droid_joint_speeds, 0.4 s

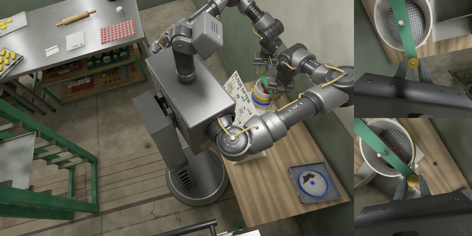R joints 101 9 -110 100 -70 7 135, 504 -72 206, 0 0 -100, 71 -70 0, 27. L joints 110 5 -129 94 -52 17 -133, 547 92 206, 0 0 -100, -75 66 0, 27. Torso joints 880. Base. Camera -109 -432 1154, 10 48 -87, 87 -46 -15

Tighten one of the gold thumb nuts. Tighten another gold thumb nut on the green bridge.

[0.01, -0.01, -0.02, 0.00, 0.01, 0.00, 0.82, 0.62, 0.06, -0.04, -0.13, 0.03, 0.15, 0.03, -0.75, 0.62, 0.002, 0.000, 0.000, 0.000]
